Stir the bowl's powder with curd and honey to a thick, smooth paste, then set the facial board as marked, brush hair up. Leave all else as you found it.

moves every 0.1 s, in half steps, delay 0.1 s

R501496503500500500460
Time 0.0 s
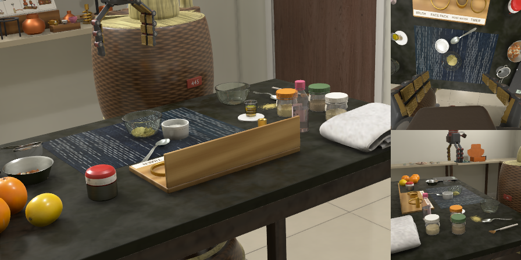C519 R455587643500600501427500431132e461442715

R508500507499496497460
R524508512497492495460
R542516520495484488500
R561522526493476483500
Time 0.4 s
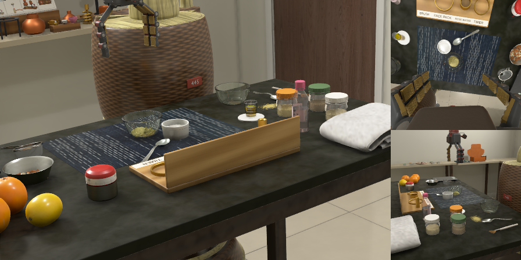C519 R460589644503600500431502427130e461442716

R578528531490470478460
R592536535489464476460
R597538537489462474460
R597538539488462471460
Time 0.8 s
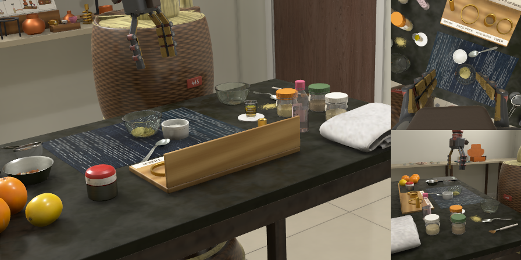C519 R477596651520598496451506413097e464444716

R597538539488462471461
R597538539488462471500
R599538538488462471500
R599538540488460471500
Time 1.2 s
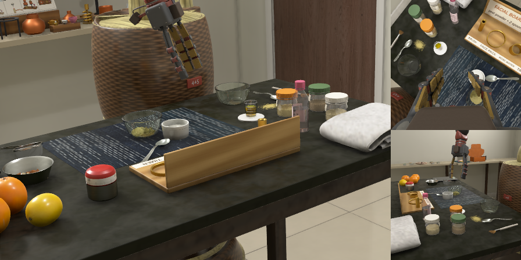C519 R497605659539592497477506403060e467451715

R597538539488462471500
R594538536489464474500
R581542530492472479500
R562548522494480486500
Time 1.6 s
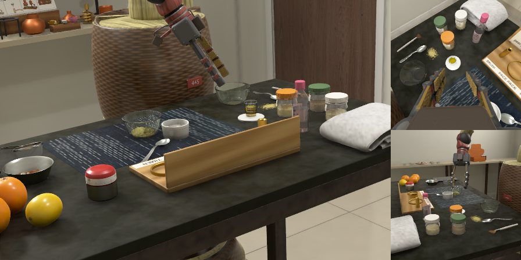C519 R514612665552585502500502400058e470459712

R544548514495490490500
R529546507
R515534505499500497500
R506516502
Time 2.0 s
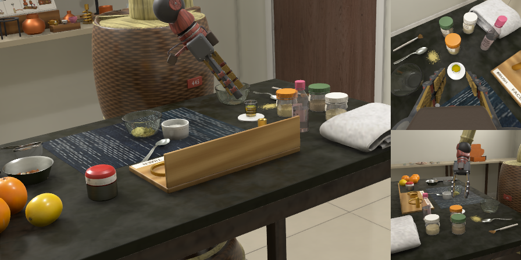C519 R522623667557582504507500400058e474469707

R502500501
hold
hold
hold
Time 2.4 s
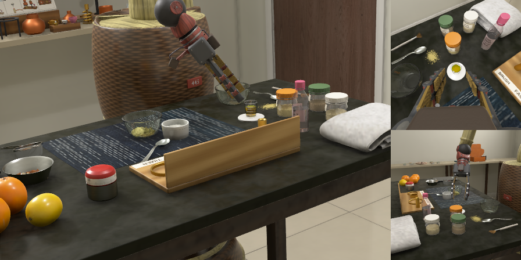C519 R523624667557582504507500400058e475471706

hold
hold
R499494502
hold
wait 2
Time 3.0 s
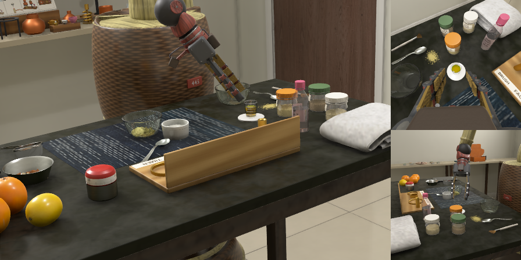C519 R523624667557582504507500400058e475471707

R516514501
R534530500500498500500
R535536503
R527530502
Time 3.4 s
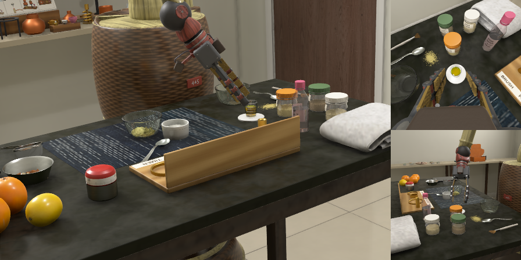C519 R528629667557582505508500400058e478475704

R515522505e513524485
R511514506e512518487
R505506504e507510490
hold
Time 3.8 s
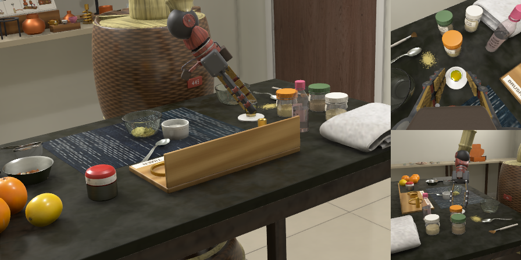C519 R531633668557582505508500400058e480478702

hold
R499496502500500500472
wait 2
R499498502
hold
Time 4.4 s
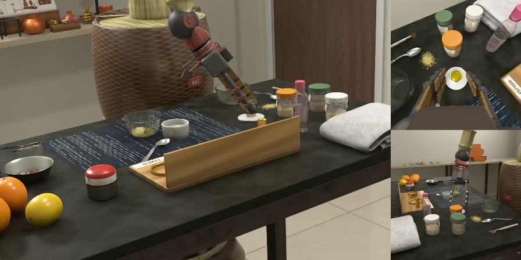C519 R531633668557582505507500400051e480478702

hold
hold
hold
hold
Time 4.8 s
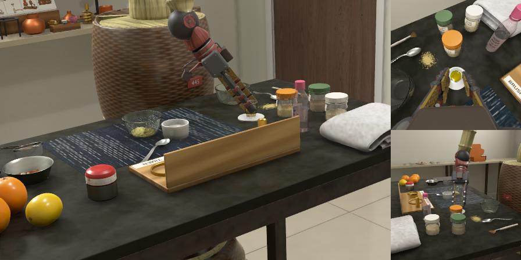C519 R531633668557582505507500400034e480479702

R499496502498500499494
hold
hold
hold
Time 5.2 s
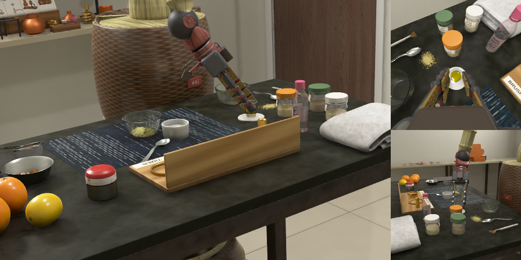C519 R531633668557582504508500400034e480479702

hold
hold
hold
R499474502
R497450501
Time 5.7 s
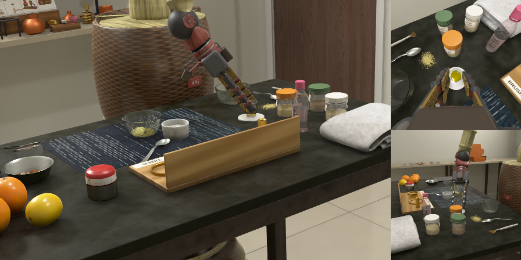C519 R531633668557582504507500400033e480479702

R496428501
R493422502502500501500
R479424493501500504500
R458434487501500509500
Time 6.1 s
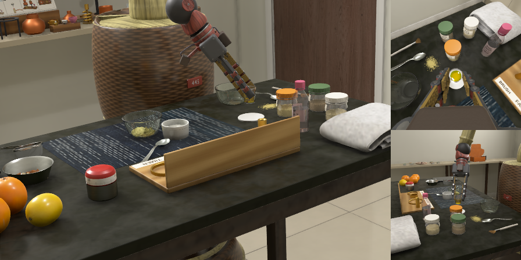C519 R530621667557582503507499400033e478469708

R430456476500500513500
R411478470500500515500
R400494466500498519500
R398500466500500521500
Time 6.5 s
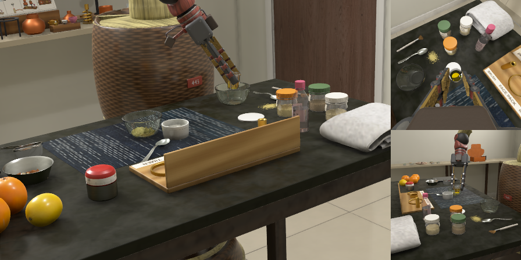C519 R518611663551586503507500400033e473460711

R398504466500500521500
R397504467498500520500
R397504467497500522500
R399502468497500522500
